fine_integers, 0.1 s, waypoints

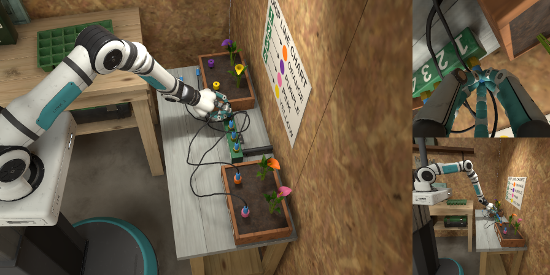R 626 434 101, 74 11 -66, 65 10 75, 11, tips 0 -12 147, 11 -3 147, 8 11 148, -8 12 149, -12 -3 147. Base. Camera 573 -483 1342, -1 54 -84, 100 0 -2
62629,43446,10095,15977,18696,8408,1087,0,-1170,14716,1131,-348,14734,849,1143,14815,-792,1198,14904,-1155,-322,14733,0,0,0

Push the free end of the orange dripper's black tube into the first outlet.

62378,43365,8861,16020,18791,8305,0,0,-1058,14710,971,-355,14672,342,528,14414,-202,361,14357,-1048,-346,14697,51,9,0
